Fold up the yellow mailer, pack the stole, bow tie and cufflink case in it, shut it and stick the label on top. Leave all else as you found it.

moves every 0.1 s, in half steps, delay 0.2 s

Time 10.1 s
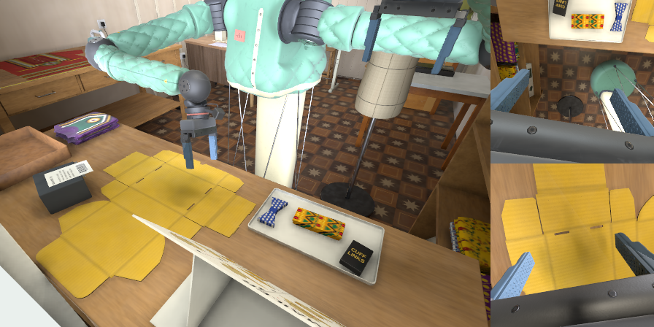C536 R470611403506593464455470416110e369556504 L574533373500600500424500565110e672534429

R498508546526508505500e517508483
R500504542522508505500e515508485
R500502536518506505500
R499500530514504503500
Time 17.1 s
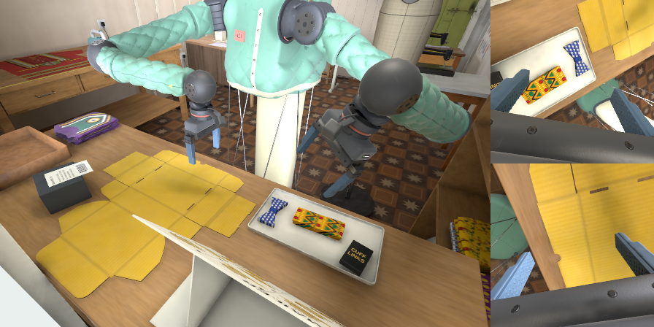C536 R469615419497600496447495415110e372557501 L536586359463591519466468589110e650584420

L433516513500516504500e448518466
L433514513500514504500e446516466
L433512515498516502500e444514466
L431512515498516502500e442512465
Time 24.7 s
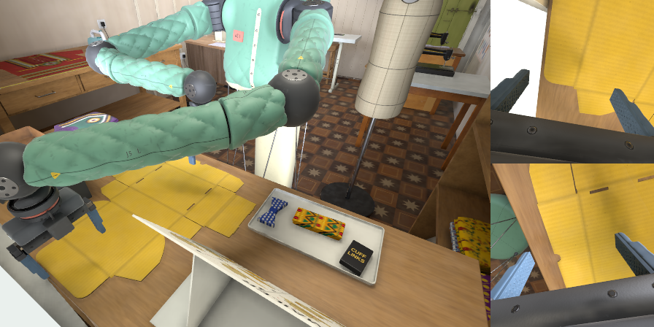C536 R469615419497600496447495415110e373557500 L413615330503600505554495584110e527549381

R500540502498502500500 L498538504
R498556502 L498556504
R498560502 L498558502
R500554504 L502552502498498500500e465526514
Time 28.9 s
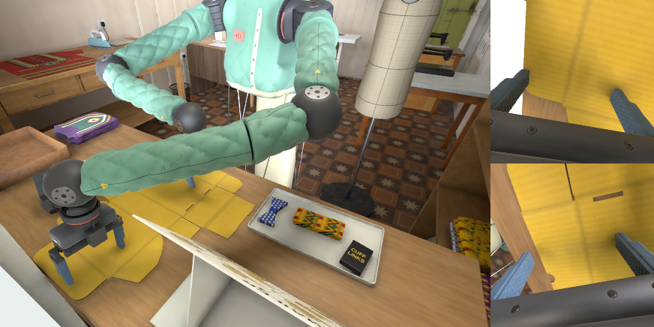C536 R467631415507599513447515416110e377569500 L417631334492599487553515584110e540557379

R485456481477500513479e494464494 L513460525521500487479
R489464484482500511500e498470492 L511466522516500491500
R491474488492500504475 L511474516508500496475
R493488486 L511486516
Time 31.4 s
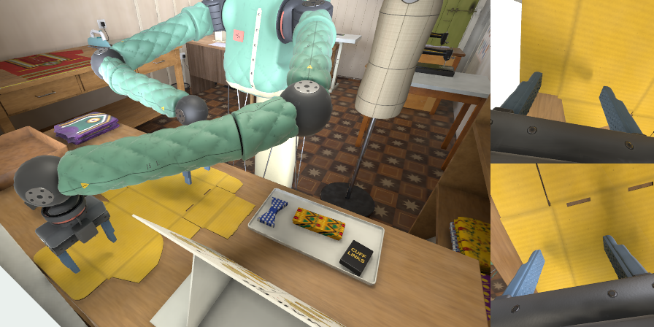C536 R465628410498600496447495416090e375563499 L416626334502600503553497585078e534554380

R519516529 L487518481500500498512
R511522518 L496518492e449512516
R502524508 L498518500500500500500e463512516
R496522500 L502514504
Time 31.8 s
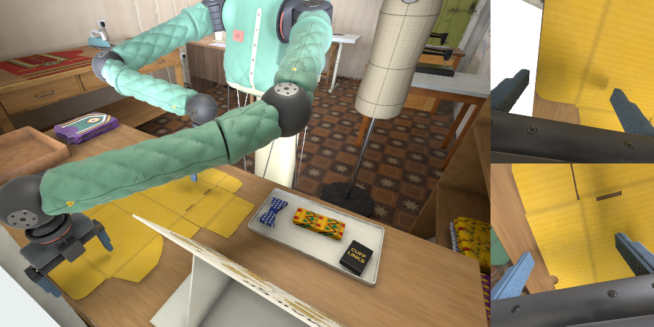C536 R470630417497600495447494416110e375565500 L413631328503600505553494585110e525556383

R496516496 L502512508
R494508492 L507504512
R494502490500502500500 L509498518
R491500488502502498500 L509496516496500502500
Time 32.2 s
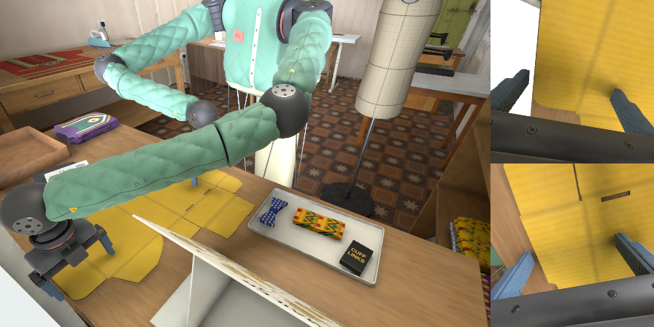C536 R469635417497600496447495415110e375568501 L413635329503600505553494585110e524557383

R494496490506500496500e506500494 L505496512490500506500
R494488492514500489500e506500494 L504492510482500511500
R492482492521500487500 L507488514479502513500
R489478488520500489500 L507484518480502511500
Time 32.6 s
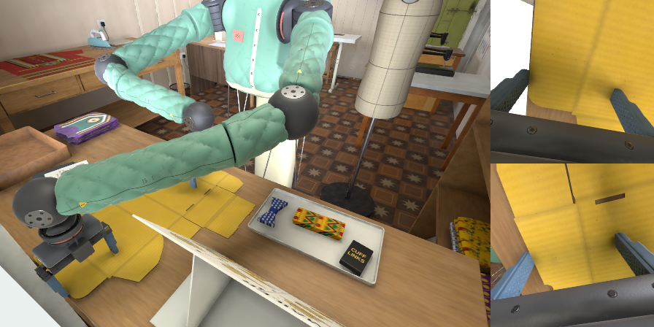C536 R468635416500600501447501415110e376568500 L414634330499600499553501585110e529558382

R487476485512502491500 L509482522488500507500
R489470486502502498500 L509472518498500502500
R487462485494500504497 L509462520506500498497
R485456481482500511500 L513458523516500489500e474486503
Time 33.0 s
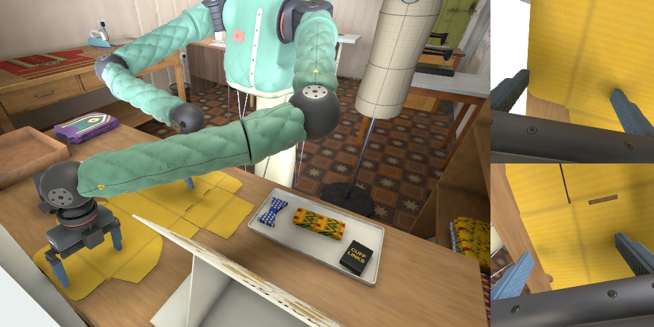C536 R467631413509599513447516417110e377568499 L415631333492599487553515583110e539557379

R485456479477500515483 L515460525523500485480
R487464483482500511500 L511464522520500489500
R489474486492500504475 L509474516508500496475
R489488486 L509486518
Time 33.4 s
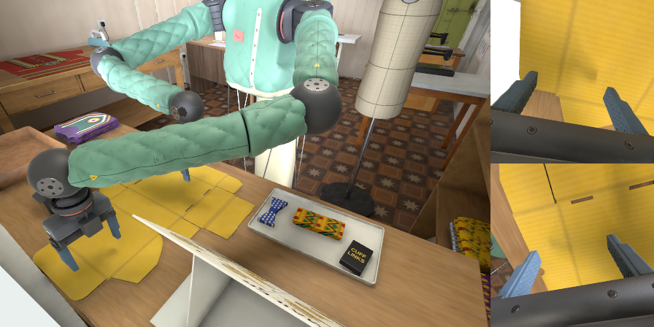C536 R464623408500600501446501416090e376562498 L418624337499600499553501584090e539553379

R489494484500500500470 L511494518500500500470
R485502479 L511498516
R481510473500500500484 L507500514500500500487
R479522469 L500500510
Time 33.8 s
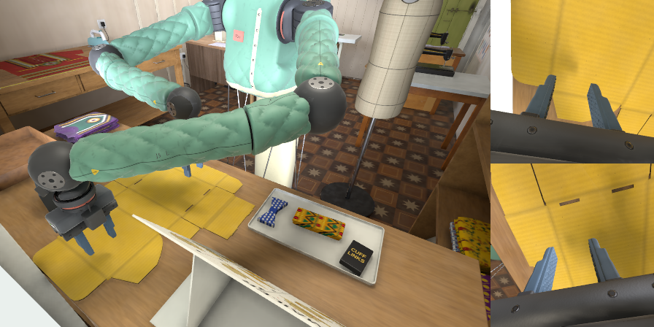C536 R461621405500600500446500416039e376559497 L420622340500600500553500585039e541552378

R481532471 L500500506500500500497
R485534477e516514489
R489526486e514514491 L500498502
R494512494e510510494
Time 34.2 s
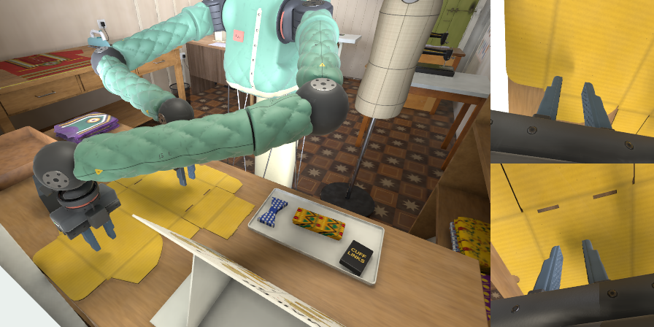C536 R457626398500600501446501416028e377561496 L421623341500600500553500585028e542553378

hold
hold
hold
R513494521496500502529 L494500492500500498518
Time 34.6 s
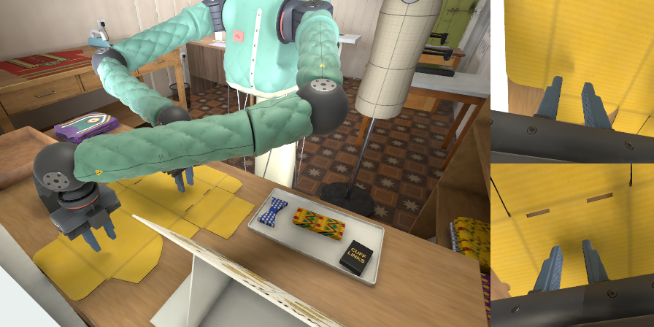C536 R456629397500600500446500416028e378562496 L421623341500600501553500584028e542553378

R526490543494500502540 L485504483502500498536
R535490561494500502540 L479508475502500498500
R537490564496500502540 L479510471502500498540
R537492562496500502540 L479514467502500498520
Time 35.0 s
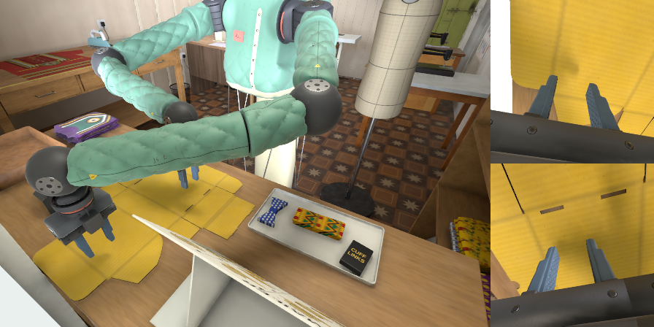C536 R459628402499600498446497416049e377562497 L418624338501600502554498584051e539553379

R530494551498500502532 L481514469502500498519e423510519
R526504543 L481516473502500498500
R521510533 L485514479502500498510
R513516523 L491518488
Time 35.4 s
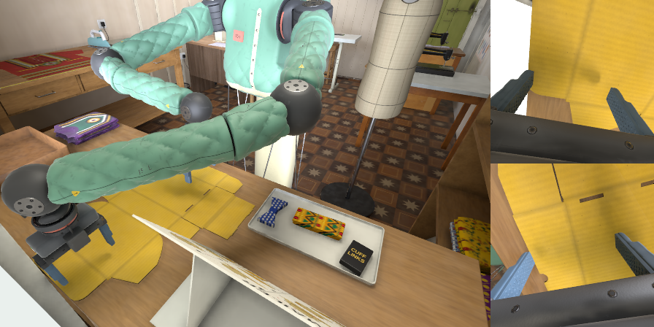C536 R467628413497600495446494416110e375563500 L414628331503600504553495584099e529554381

R507518514 L494516496
R502520506 L498516502
R500520502 L502518504
R498516498 L504516504
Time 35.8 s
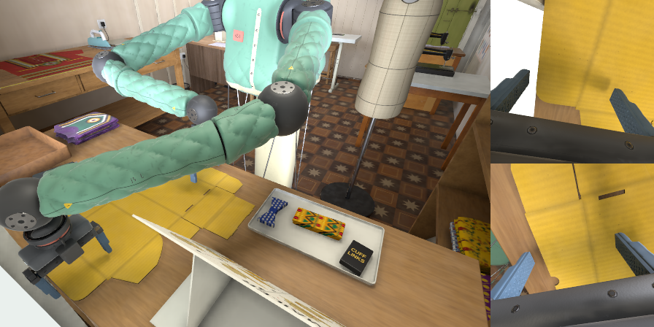C536 R469632417497600496446495416110e375566501 L412632328503600505554494584110e523556383

R498510498e504504498 L502508504
R498502498 L502500506
R496500496498500500500 L504498510
R494500492 L507498514
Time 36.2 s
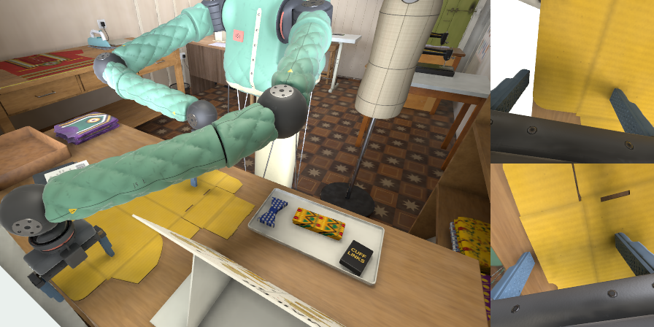C536 R469635417497600496446495416110e375567501 L412635329503600505554494584110e523558384

R491500488 L509496516
R492500490 L507494514
hold
hold
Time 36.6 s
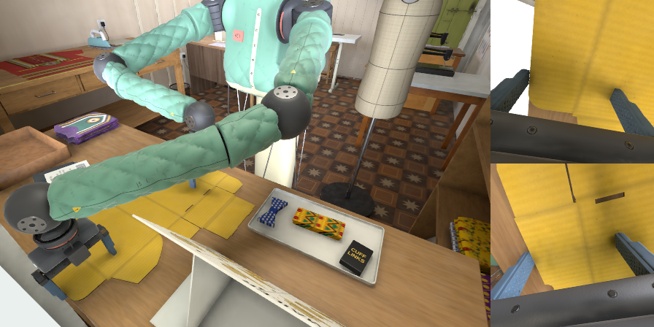C536 R468635415498600497446496416110e376567500 L413635330503600504553496584110e525558383

R494498496
R494498494496500502500
R494496494500500500500 L507492514496502502500
R494492494506500496500 L507488516490502506500
R494486494514500491500 L509486516484500509500
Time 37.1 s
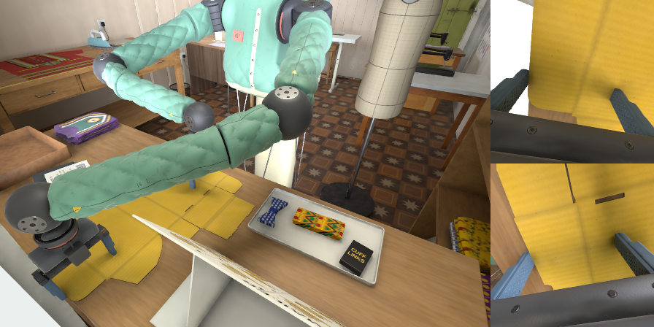C536 R468635415499600498447497416110e376567500 L413635330502600503553496584110e526558383

R492484490516500489500 L507488516482500511500e524500495
R487482487516502491500 L507488518484500509500
R483478483512502493500 L507484520488502507500
R481470479 L511478526
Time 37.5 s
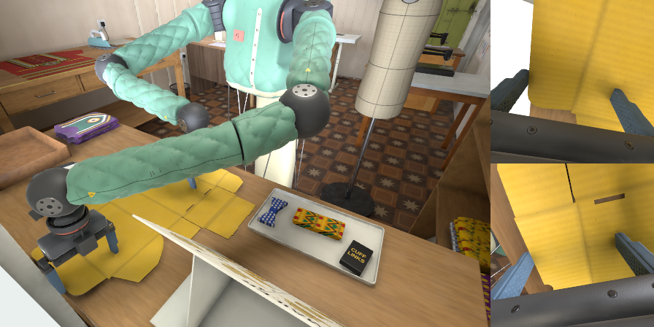C536 R468633415506599510447511416110e377568500 L414632330494599490553512584110e534557380

R479462475492500504497 L515472531506500496497
R477456471479500513500 L518468535521500487500
R475458469471502517481 L518470535529500481481
R477468471477502515500 L515476531523502485500
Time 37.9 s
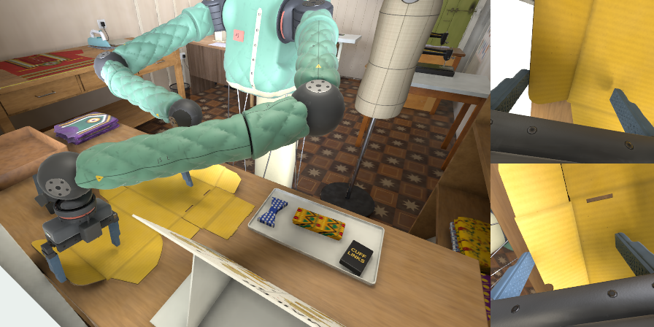C536 R466626412508599512447515416110e377566498 L416626333492599487553515583110e540554379

R481482477488500507475 L511488522512500491475
R489482484e504486492 L509484516504500498500
R489488486498500502469 L511486522502500500469
R487498483 L513492521
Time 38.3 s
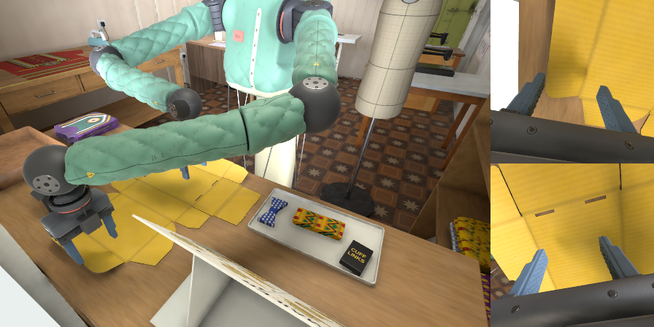C536 R462621406501600500446501416066e376560498 L418623338500600499554501584066e538552379

R481508473498500500483 L507496516500500500486
R479522469 L500500508
R479534469 L498502504500500500497
R485534477
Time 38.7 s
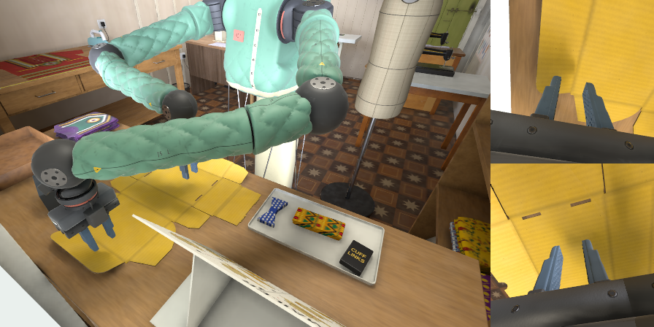C536 R459622401500600500446500416028e376559497 L420622341500600499554500584031e541552378

R489526484
R494514494
hold
L500496504
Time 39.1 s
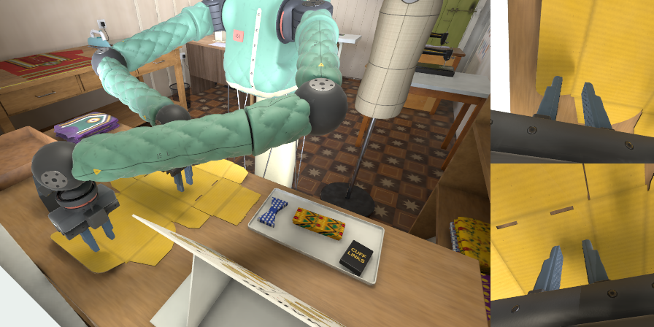C536 R456629396500600500446500416028e378562496 L420623341500600500554500584028e541552378

hold
hold
hold
hold
L500498504
